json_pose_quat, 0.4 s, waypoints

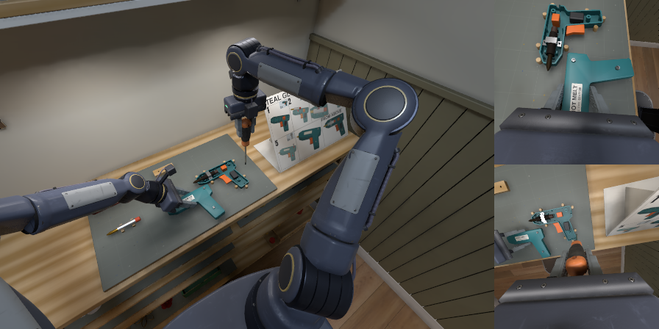R 490 -293 1050, 0 0 -100, -3 -100 0, 33. L 490 -63 836, 4 -60 -80, -100 -6 0, 49. Base. Camera 41 -40 1488, 56 -33 -76, -50 -87 0
{"right": {"position": [0.490, -0.293, 1.050], "rotation": [0.001, -1.000, 0.017, 0.001], "gripper": 0.033}, "left": {"position": [0.490, -0.063, 0.836], "rotation": [0.219, 0.690, -0.649, 0.233], "gripper": 0.049}, "base": [0.000, 0.000, 0.000]}

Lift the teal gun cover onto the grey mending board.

{"right": {"position": [0.490, -0.293, 1.051], "gripper": 0.000}, "left": {"position": [0.490, -0.063, 0.830], "rotation": [0.218, 0.691, -0.649, 0.233], "gripper": 0.039}}
